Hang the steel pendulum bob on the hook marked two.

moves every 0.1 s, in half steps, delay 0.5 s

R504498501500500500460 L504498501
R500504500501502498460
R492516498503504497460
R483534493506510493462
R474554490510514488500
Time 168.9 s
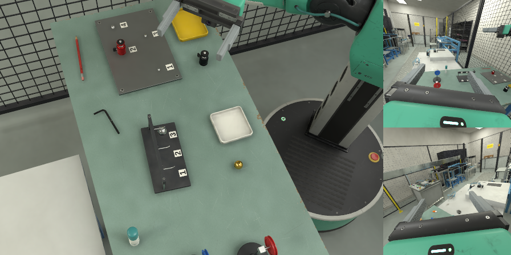C562 R511654377457507410410501544110e516717488 L610683323401508490491510599110e751704305

R467574486513518483500 L502498501
R461590484516524482500
R460600486518526480500
R463604491519526479500
R470606495519526479500
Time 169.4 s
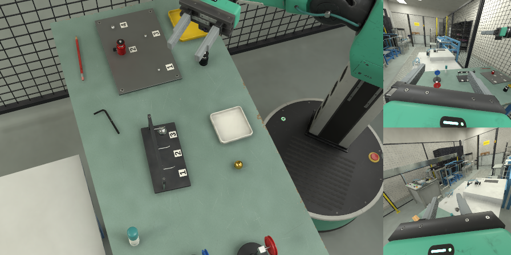C562 R507662375451514414413504550046e516717488 L610683323401508490491510599110e751704305

R479610500519526479500
R489612507519526479500
R500610515517526478500
R513606525517526478500
R529602536519526479500
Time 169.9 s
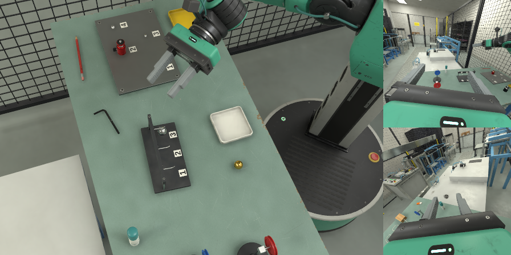C562 R496690371438537431429510570046e515712490 L610683323401508490491510599110e751704305

R541598544519526479500
R548596548519524479500
R544594549519524479500e490376472
R536592546519526479500e489380453
R523586534513520483500e491420447
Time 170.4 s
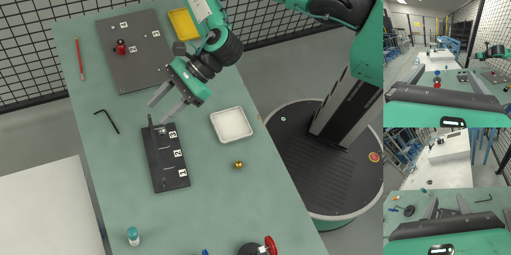C562 R497720376434560456450509586046e513702490 L610683323401508490491510599110e751704305

R506576521507512490500e492462458
R495556511504504495500e494486471
R493536504
R494518500501500498500
hold
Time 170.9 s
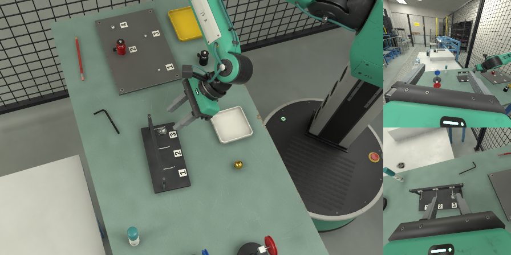C562 R506746387439577481472501596046e511677481 L610683323401508490491510599110e751704305

hold
R501496502
hold
hold
hold
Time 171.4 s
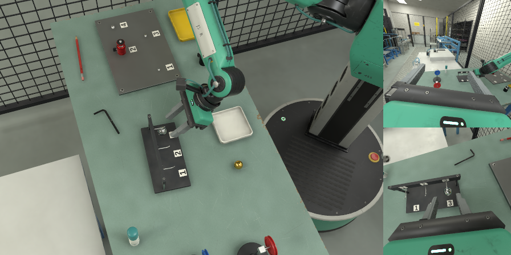C562 R504756388440579484474500597046e510675477 L610683323401508490491510599110e751704305

hold
hold
R503496503
R503494503
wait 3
R498502501
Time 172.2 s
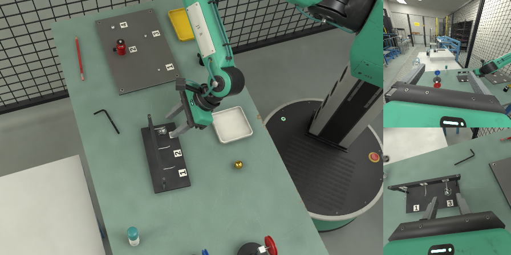C562 R504756388441579484474500597046e510676478 L610683323401508490491510599110e751704305

R492508500
R484516499
R479520500500502500500
R482520499
R484518499
R488514498
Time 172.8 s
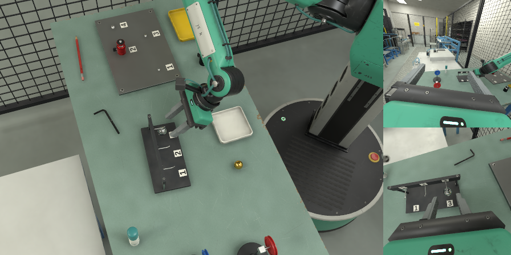C562 R504757388441579484474500597046e510676477 L610683323401508490491510599110e751704305

R492510500
R496504501
hold
R502498501
hold
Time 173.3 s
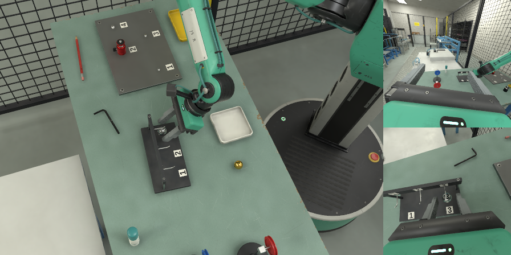C562 R498763387441579485475500597046e509675474 L610683323401508490491510599110e751704305

R502496501500500500460
R501496502500500500460
R501498502499500502468
hold
hold
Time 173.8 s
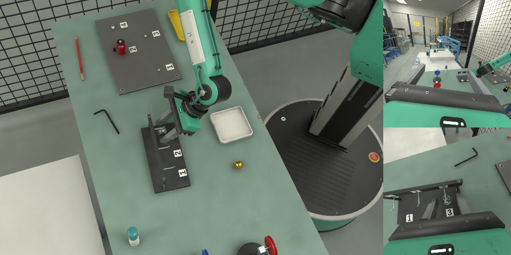C562 R497764387441579485475500597046e509674474 L610683323401508490491510599110e751704305

hold
R504498501500500492500
R506498502501500482500
R507498504504500474500
R509498505507500469500e504506516
R509498505508502467500e502502507
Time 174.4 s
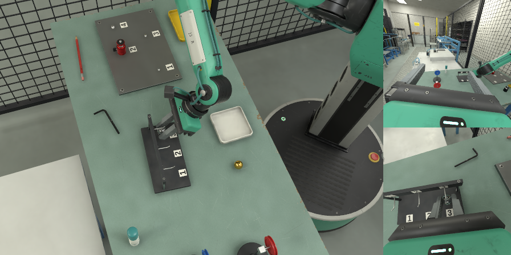C562 R497764387440578485475500597023e509675474 L610683323401508490491510599110e751704305

R510498503507500469500
R510496503505500476500
R510494503504500487500
R509492505502500494500
R509490505501500498500
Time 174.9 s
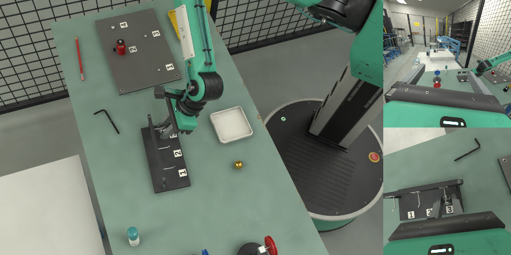C562 R499764387459590488475501597023e510677479 L610683323401508490491510599110e751704305

R513488504
R516488503
R520490496
R524492484
R522494467
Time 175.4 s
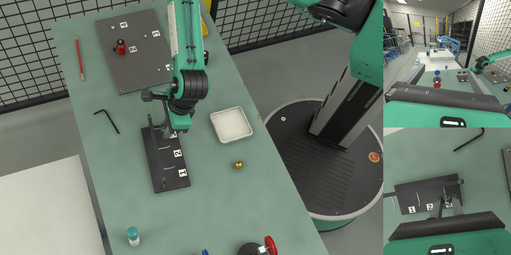C562 R501763388474596492476502597023e510677479 L610683323401508490491510599110e751704305

R519496451
R514498448
R509498457
R502498473
R495498488
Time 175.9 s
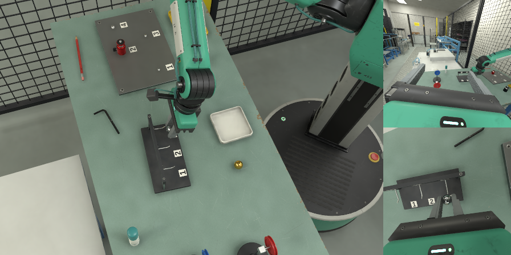C562 R506761385474596492476501597023e510670473 L610683323401508490491510599110e751704305

R495496496
R498496499
hold
R500498500
hold
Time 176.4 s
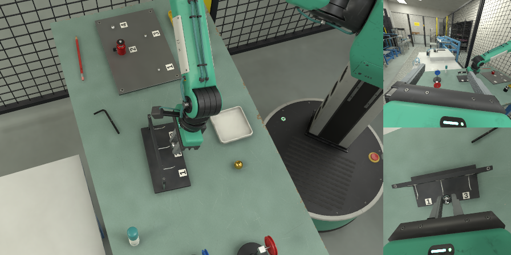C562 R508761374474596492476501597023e510662459 L610683323401508490491510599110e751704305

hold
hold
R502496501
R501496498499500502500
R497498497
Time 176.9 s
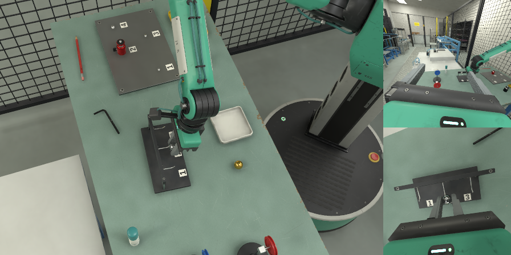C562 R507761373474596492476501597023e510662458 L610683323401508490491510599110e751704305

R496502499
R496504499
R494504500
R494502500499498504500
R494502498497498510500
R494500498496500520500
R494498500494502527500
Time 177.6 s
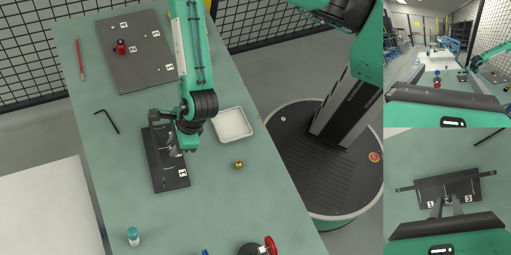C562 R506762373473596492476502597023e510662457 L610683323401508490491510599110e751704305

R494498500493500531500
R494498498491500531500
R497496497492500527500
R498496499493500523500
R499498502495500515500
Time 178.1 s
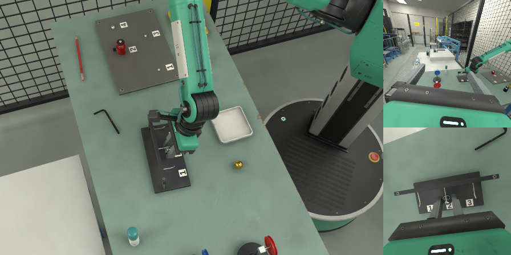C562 R503763372463592489475501597023e510661455 L610683323401508490491510599110e751704305

R501498502498500508500
hold
hold
hold
R502498501500500500523
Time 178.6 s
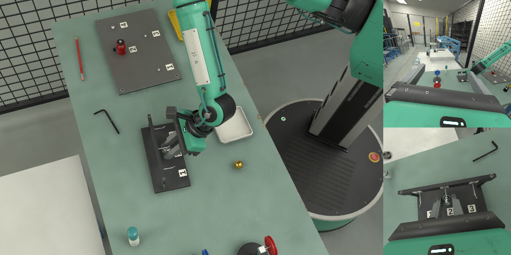C562 R502763372442580483475502597023e510662450 L610683323401508490491510599110e751704305

hold
hold
hold
R504494501
R510488503
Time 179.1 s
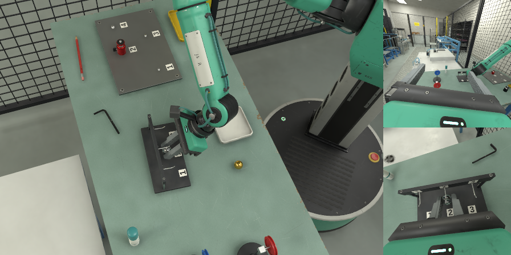C562 R501763372440578483475502597033e510662450 L610683323401508490491510599110e751704305

R517478505e502494507
R524468509e503492511
R531456509e504486514
R538444511e507480517
R540438512502500501524e509476517
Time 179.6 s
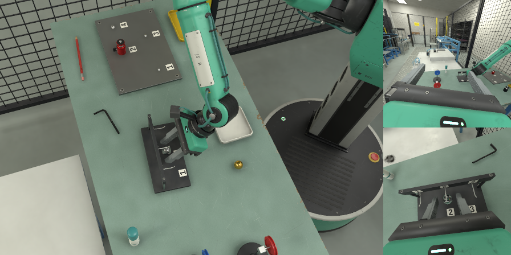C562 R502762372440578483475502597046e510661450 L610683323401508490491510599110e751704305

R540436512
R535442508
R529452507
R523464507
R515474505
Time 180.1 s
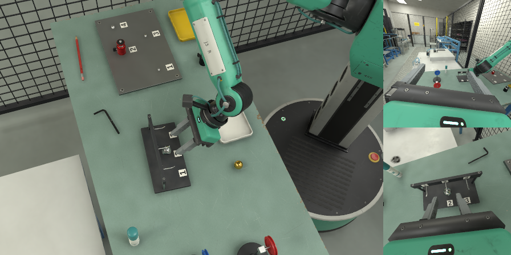C562 R511750374440578483475501597059e511657456 L610683323401508490491510599110e751704305

R509486505
R503492503
hold
hold
hold
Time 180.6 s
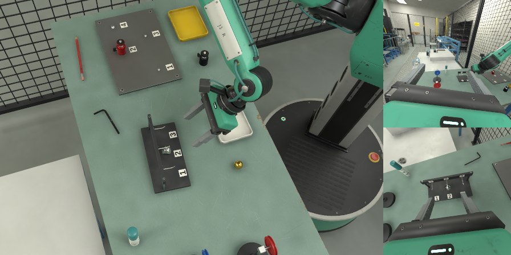C562 R518739376440578483475501597070e514652459 L610683323401508490491510599110e751704305

hold
hold
hold
hold
hold
